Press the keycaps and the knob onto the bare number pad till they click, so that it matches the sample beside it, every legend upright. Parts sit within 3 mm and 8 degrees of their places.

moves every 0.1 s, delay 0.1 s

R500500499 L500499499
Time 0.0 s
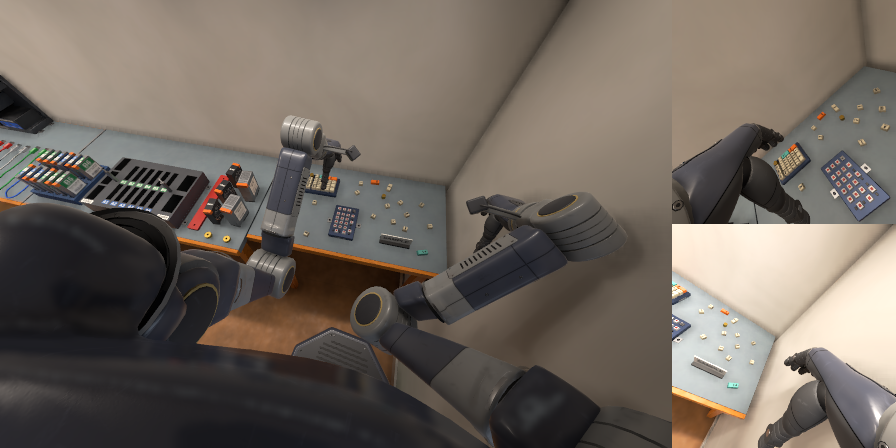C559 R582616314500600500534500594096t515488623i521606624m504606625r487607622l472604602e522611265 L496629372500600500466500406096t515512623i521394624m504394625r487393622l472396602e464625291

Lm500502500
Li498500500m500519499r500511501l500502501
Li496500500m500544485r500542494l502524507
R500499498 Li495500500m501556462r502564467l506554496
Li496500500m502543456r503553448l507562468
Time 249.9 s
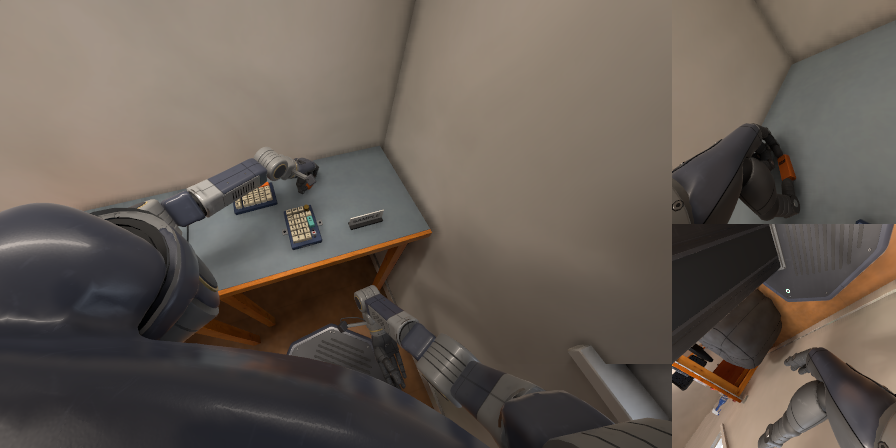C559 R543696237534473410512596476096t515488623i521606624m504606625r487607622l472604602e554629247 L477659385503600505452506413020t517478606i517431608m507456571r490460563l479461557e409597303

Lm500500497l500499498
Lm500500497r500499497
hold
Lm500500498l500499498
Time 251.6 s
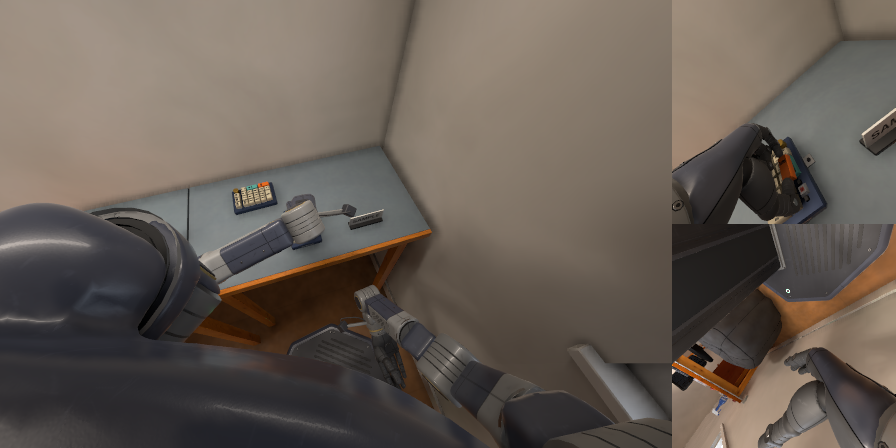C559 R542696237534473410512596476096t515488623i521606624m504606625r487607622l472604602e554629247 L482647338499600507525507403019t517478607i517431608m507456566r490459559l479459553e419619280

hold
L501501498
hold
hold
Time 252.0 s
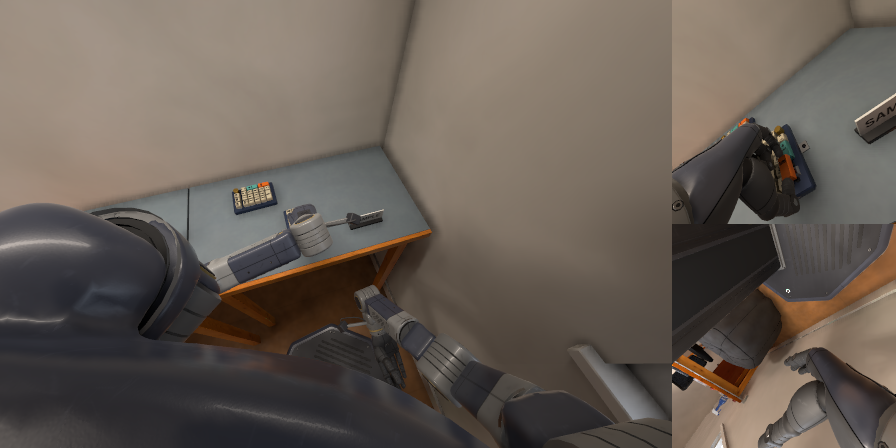C559 R543696237534473410512596476096t515488623i521606624m504606625r487607622l472604602e554629247 L483650334498600506531506405019t517478607i517431608m507456566r490459559l479459553e420621279

L501501499500499500500
L501502498501498500500
L501502498
L500503499500499500500
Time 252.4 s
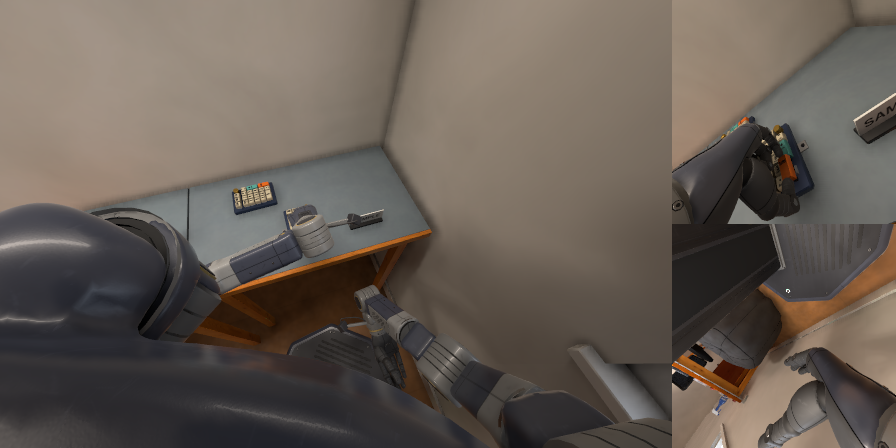C559 R543696237534473410512596476096t515488623i521606624m504606625r487607622l472604602e554629247 L483651334498600506532507406019t517478607i517431608m507456566r490459559l479459553e421621279

L500504500
L500504499
hold
L500500499
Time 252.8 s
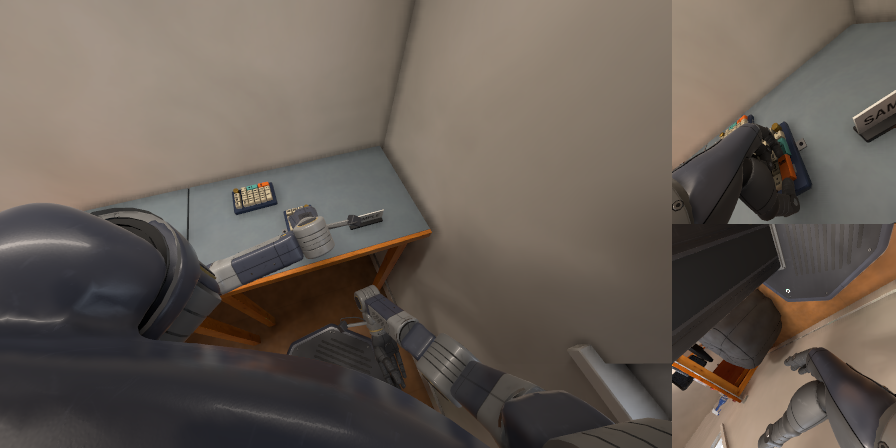C559 R543696237534473410512596476096t515488623i521606624m504606625r487607622l472604602e554629247 L483653334498600506533507406019t517478607i517431608m507456566r490459559l479459553e421621278

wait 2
Lt500499499i500502499
Lt500500499i500501500
Lt500502500i500498500
Lt500503500i500497500
hold
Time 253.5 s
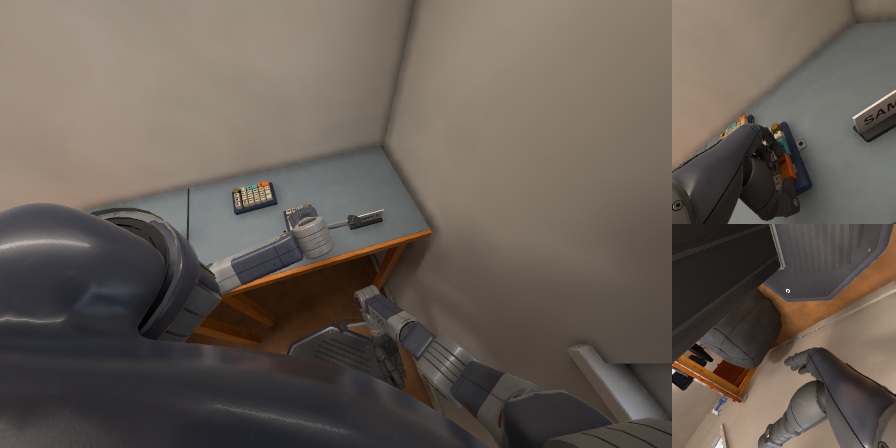C559 R543696237534473410512596476096t515488623i521606624m504606625r487607622l472604602e554629247 L483653334498600506533507406020t517478607i517431608m507456566r490459559l479459553e421621278

Lt500501500
Li500498500
L500498499
L500496499498500500500
L501494499495500498500m500500503r500500502l500500502
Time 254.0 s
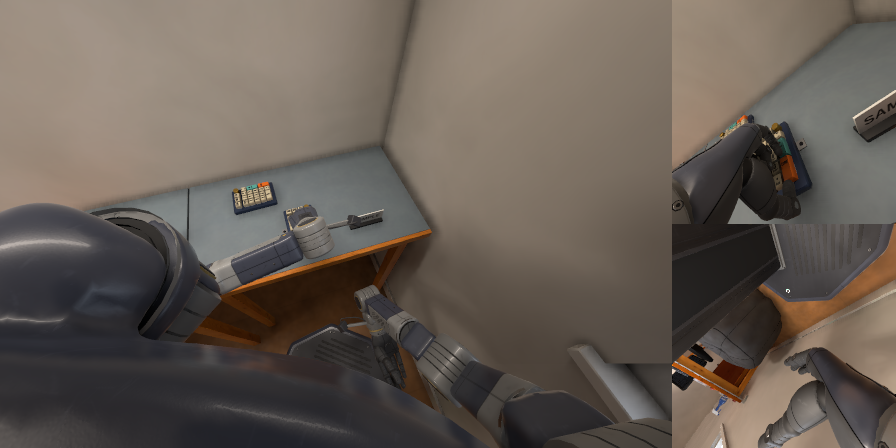C559 R543696237534473410512596476096t515488623i521606624m504606625r487607622l472604602e554629247 L483652334498600506533506406024t517480607i517427608m507456566r490459559l479459553e421621278

L501495499495500498500i499500500m500500505r500500503l500501504
L500497499497500499500t499499500m500500506r500500504
Lt500499500m500500505l500501504
Lr500500502
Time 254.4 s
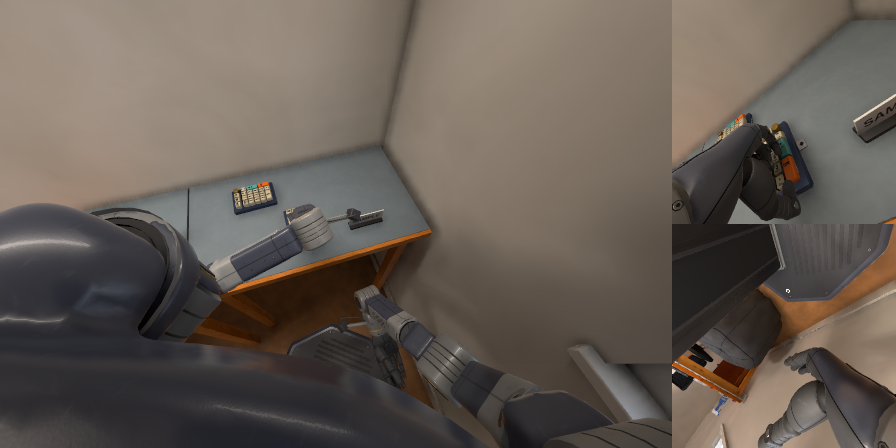C559 R543696237534473410512596476096t515488623i521606624m504606625r487607622l472604602e554629247 L483651334500600500533500406024t517480607i517427608m507456571r490459562l478460556e423622278

Lr500500502
Lt501495499i501505500r500501502l501500501
L500499500
Li500505500
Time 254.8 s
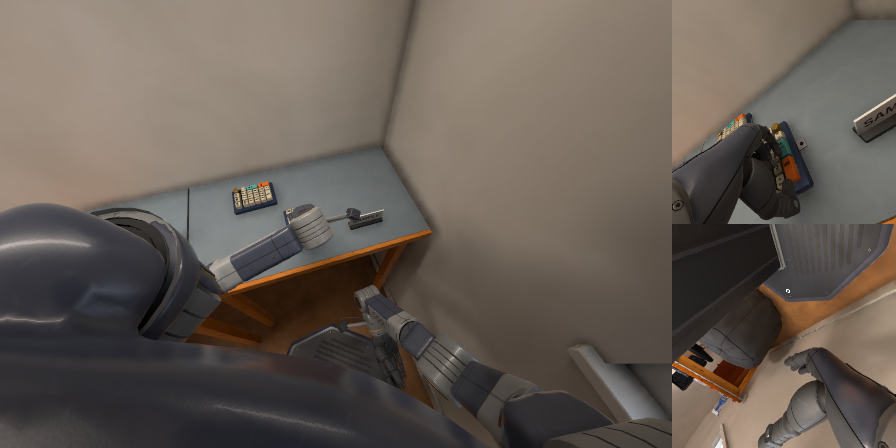C559 R543696237534473410512596476096t515488623i521606624m504606625r487607622l472604602e554629247 L483651334500600500533500406018t517476606i517430608m507456574r490460565l479461559e423622278

Lt500498500i500505500
Li501505500
Lt500498500i501505500
L500500499t500497500i500505500
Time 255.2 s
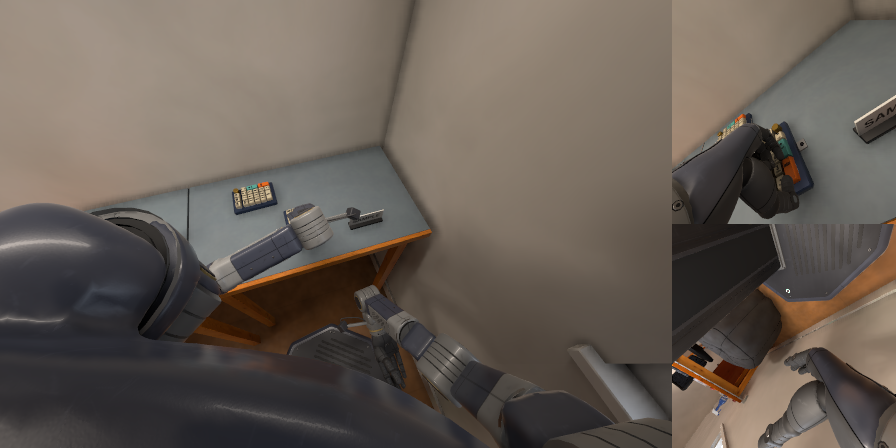C559 R543696237534473410512596476096t515488623i521606624m504606625r487607622l472604602e554629247 L483651334500600500533500406013t517474606i518436608m507456574r490460566l479461559e423622278

Lt500496500i500505500
L500500499t500496500i500505500
L500500499t500496500i500505500
Lt500496500i500505500
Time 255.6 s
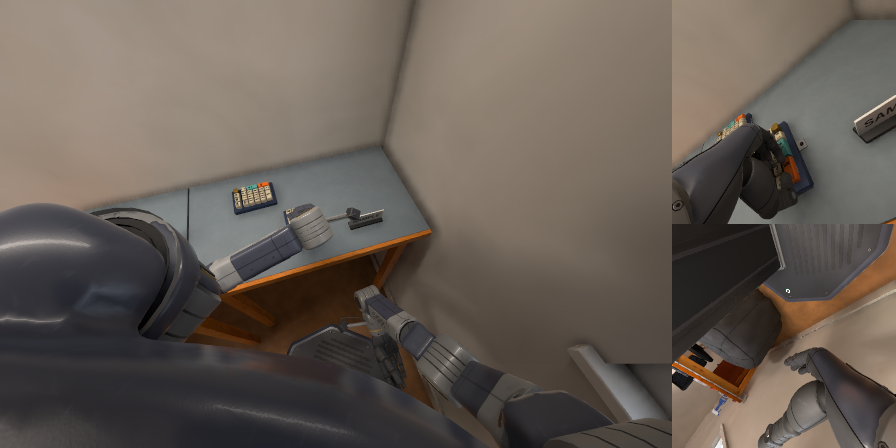C559 R543696237534473410512596476096t515488623i521606624m504606625r487607622l472604602e554629247 L483651334500600500533500406005t517469606i518442608m507456574r490460566l479461559e423622278

L500500499t500496500i500505500
Li501505500
L500500499t501496500i501505500
L500501499t500496500
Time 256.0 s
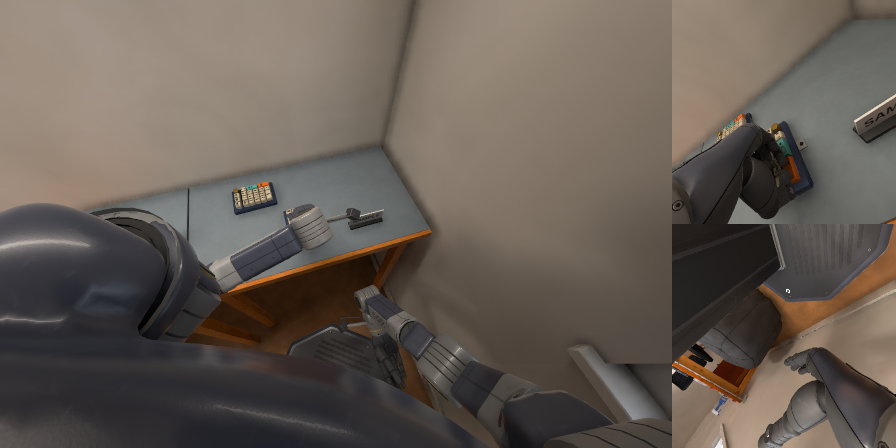C559 R543696237534473410512596476096t515488623i521606624m504606625r487607622l472604602e554629247 L483651334500600500533500406000t517466606i519447608m507456574r490460566l479461559e423622278

L500502499t500496500
L500505499t500497500
L500510499t500496500
L500513498t500495500
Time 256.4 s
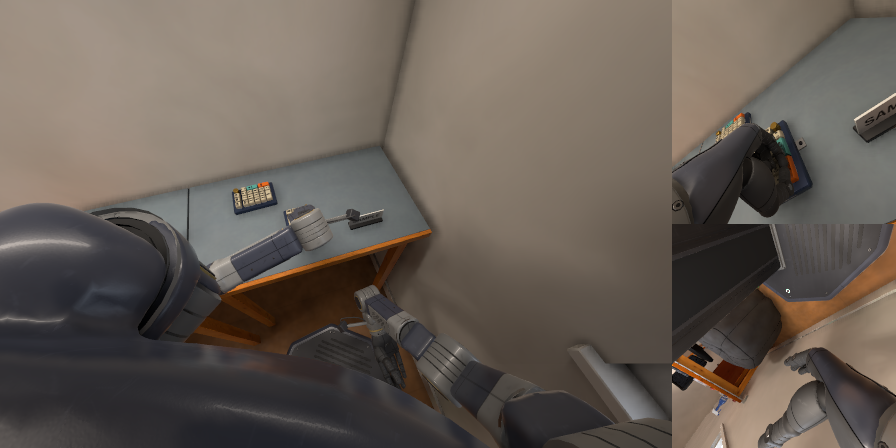C559 R543696237534473410512596476096t515488623i521606624m504606625r487607622l472604602e554629247 L483653334500600500533500406000t517462606i520450608m507456574r490460566l479461559e422622278

L501518498
L501520499
hold
Lt500498502
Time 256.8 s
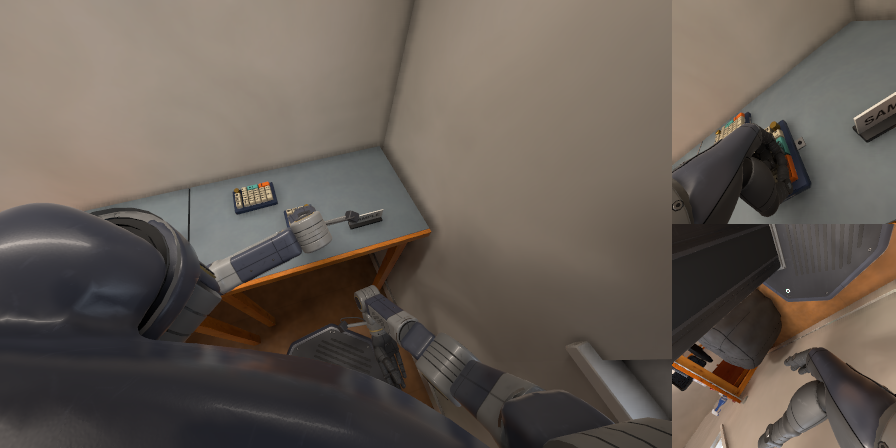C559 R543696238534473410512596476096t515488623i521606624m504606625r487607622l472604602e554629249 L483653336501600503533502406000t517460605i520448606m507456574r490460566l479461559e421622279

hold
Lt500502501i499499502
L500511499t500504502i499496502
L500496499t500511504i498487504
L496486502498505501500t499518505i497477504
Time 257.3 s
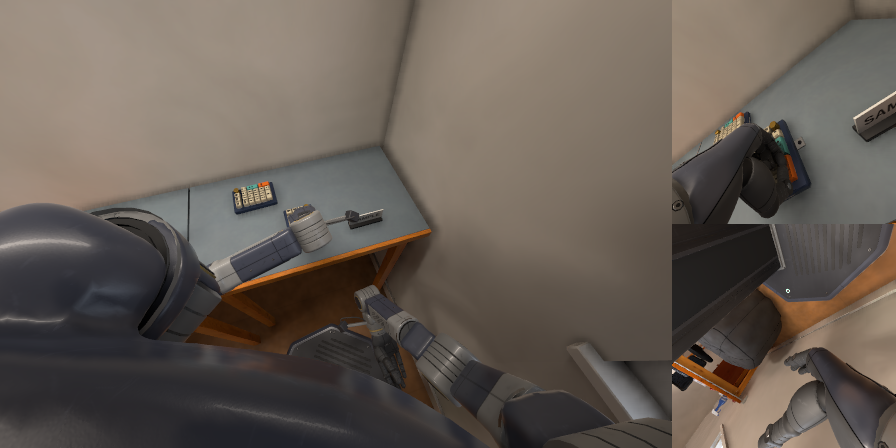C559 R542696237534473410512596476096t515488623i521606624m504606625r487607622l472604602e554629248 L483653334500600500533500406000t517463605i519445606m507456574r490460566l479461559e422622278

L487482507500513500500t498520502i497477501
L475482513500525500500t498514501i498485499
L464483519500537500500t499508499
L459484522500541500500
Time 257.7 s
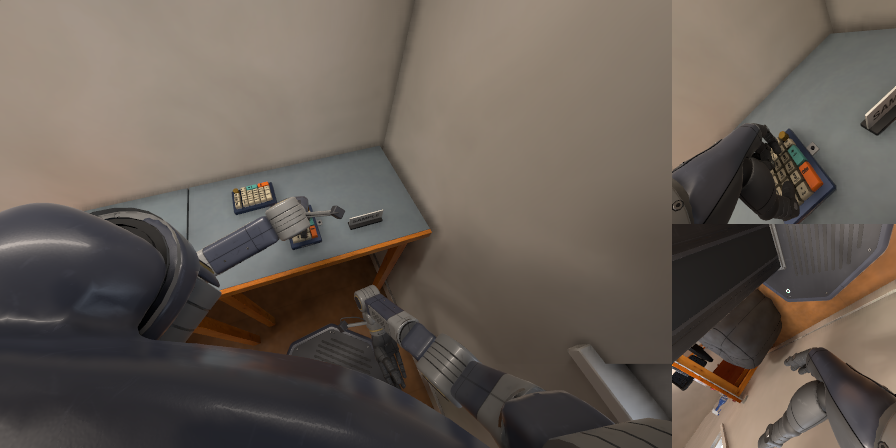C559 R542695237534473410512596476096t515488623i521606624m504606625r487607622l472604602e554629247 L473646340500600500498499400028t515483608i516423608m507456574r490460566l479461559e404609277

L462486520500536500500
L468487518500531499500t501501499
L470488517500529499500
L471489517501528499500
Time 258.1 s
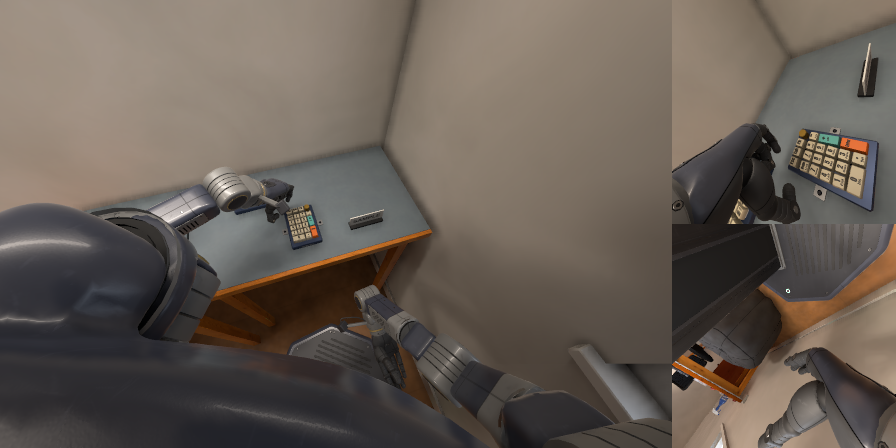C559 R543695237534473410512596476096t515488623i521606624m504606625r487607622l472604602e554629247 L460641347499600499455499410030t516484607i516422608m507456574r490460566l479461559e389589274

L472490516501526499500
L474491515500526500500
L476492514500527500500
L479494512500525499500
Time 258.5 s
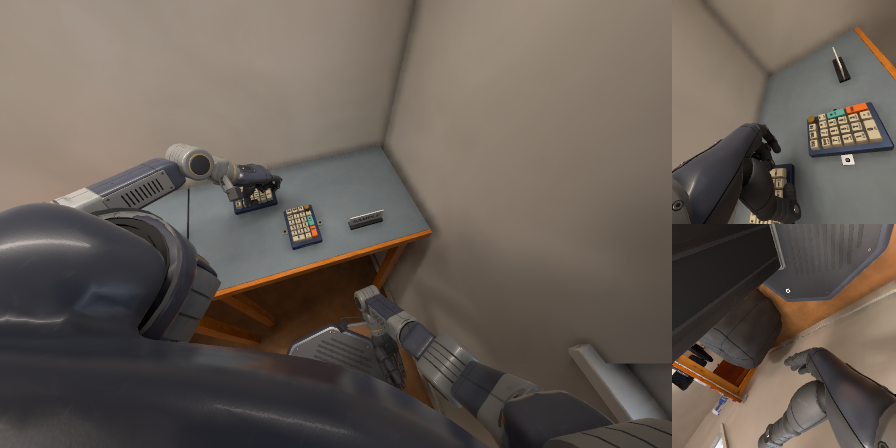C559 R543696237534473410512596476096t515488623i521606624m504606625r487607622l472604602e554629247 L447637355499600499424499434030t516484607i516422608m507456574r490460566l479461559e384571276

L481497510501522499500
L488499506501515500500
L496499501
L501499498500501500500
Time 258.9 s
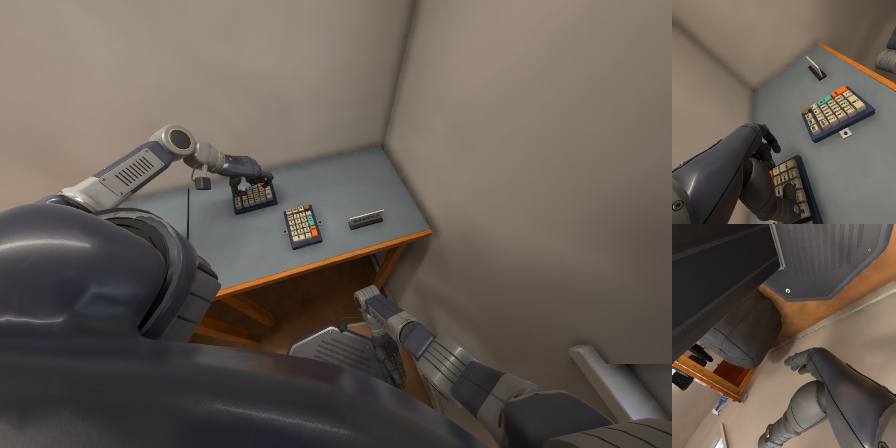C559 R543696237534473410512596476096t515488623i521606624m504606625r487607622l472604602e555629247 L440636359500600500410500457030t516484607i516422608m507456574r490460566l479461559e386575280

hold
hold
hold
hold
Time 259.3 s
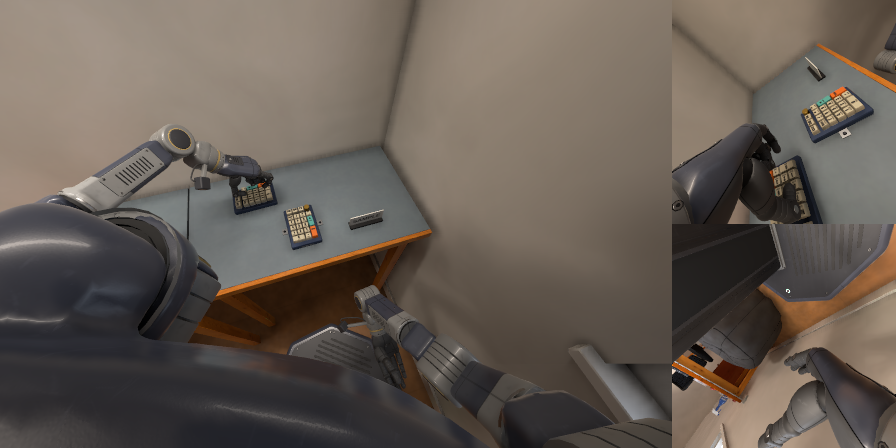C559 R543696237534473410512596476096t515488623i521606624m504606625r487607622l472604602e554629247 L440636358500600500410500457030t516484607i516422608m507456574r490460566l479461559e386575280

hold
L500499499
hold
hold
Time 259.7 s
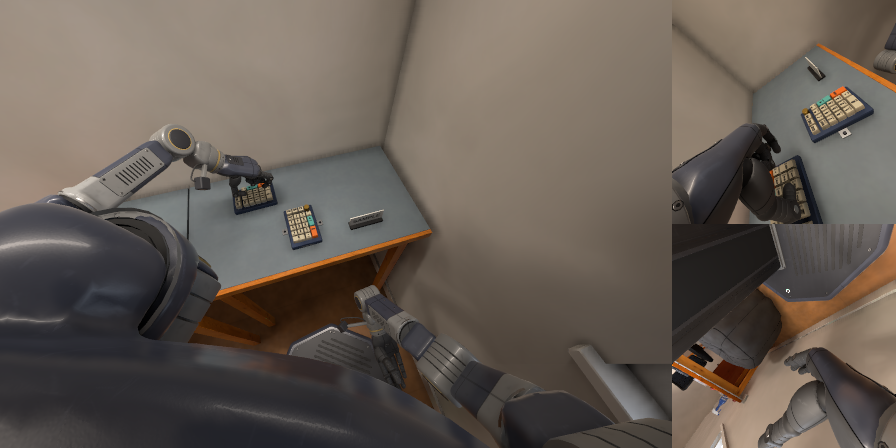C559 R543696237534473410512596476096t515488623i521606624m504606625r487607622l472604602e554629247 L440636359500600500410500457030t516484607i516422608m507456574r490460566l479461559e386575280

hold
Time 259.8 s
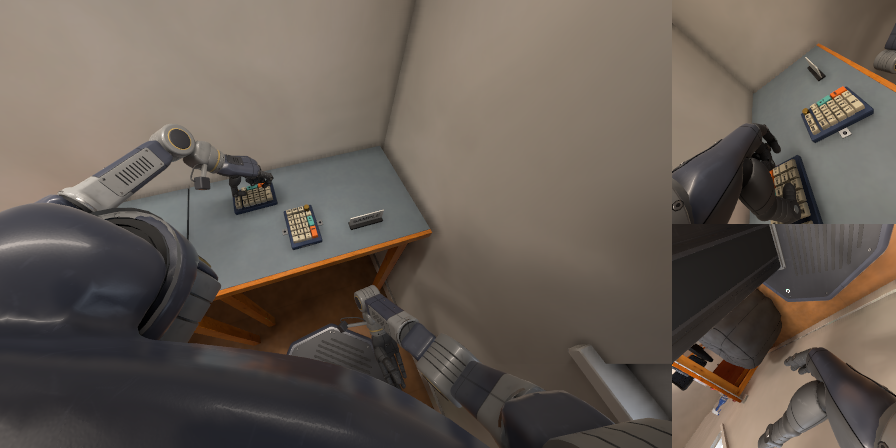C559 R543696237534473410512596476096t515488623i521606624m504606625r487607622l472604602e554629247 L440636359500600500410500457030t516484607i516422608m507456574r490460566l479461559e386575280

hold
hold
hold
hold
hold
hold
hold
hold
hold
hold
hold
hold
hold
hold
hold
hold
L501499499
done
